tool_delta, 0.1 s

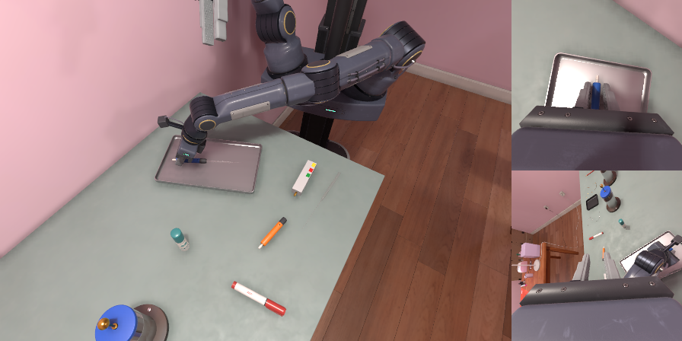R -76 243 467, 0 70 -71, -72 49 49, 26. L -246 661 517, -50 87 3, 6 0 100, 23. Camera 682, -1 82 58, 100 1 0

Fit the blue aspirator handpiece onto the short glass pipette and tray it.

R500500500 L500500500500500500518
